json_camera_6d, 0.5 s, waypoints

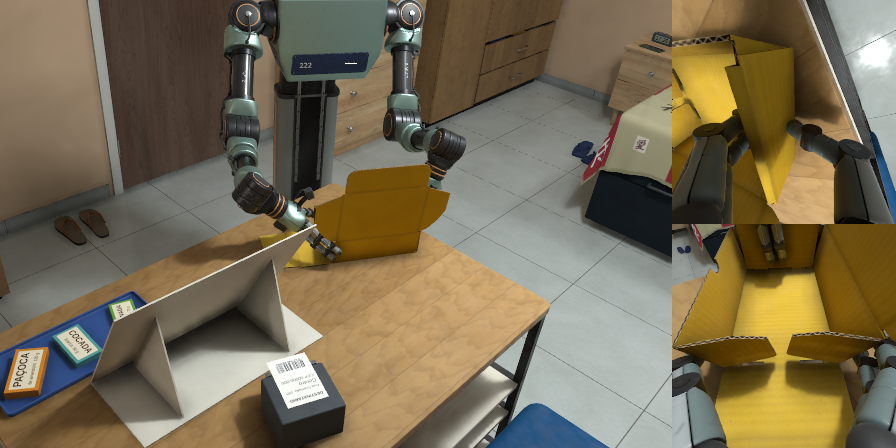R -26 27 1610, 71 43 55, 30 53 -79, 126, tips 0 -92 134, 12 92 135, -12 83 141. L 182 5 1682, -42 86 28, 87 30 39, 19, tips 0 11 138, 12 -25 147, -12 -25 147. Base. Camera 955, 7 -83 -56
{"right": {"position": [-0.026, 0.027, 1.610], "rotation": [0.635, -0.731, -0.249, 0.298, 0.529, -0.795], "gripper": 0.126, "thumb": [0.000, -0.092, 0.134], "index": [0.012, 0.092, 0.135], "middle": [-0.012, 0.083, 0.141]}, "left": {"position": [0.182, 0.005, 1.682], "rotation": [-0.252, -0.405, 0.879, 0.873, 0.297, 0.387], "gripper": 0.019, "thumb": [0.000, 0.011, 0.138], "index": [0.012, -0.025, 0.147], "middle": [-0.012, -0.025, 0.147]}, "base": [0.000, 0.000, 0.000]}

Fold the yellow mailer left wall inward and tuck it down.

{"right": {"position": [-0.026, 0.027, 1.611], "rotation": [0.634, -0.732, -0.248, 0.298, 0.528, -0.795], "gripper": 0.126, "thumb": [0.000, -0.071, 0.145], "index": [0.012, 0.079, 0.142], "middle": [-0.012, 0.069, 0.146]}, "left": {"position": [0.181, 0.005, 1.682], "rotation": [-0.251, -0.405, 0.879, 0.873, 0.298, 0.386], "gripper": 0.015, "thumb": [0.000, 0.009, 0.137], "index": [0.012, -0.023, 0.146], "middle": [-0.012, -0.024, 0.147]}, "base": [0.000, 0.000, 0.000]}
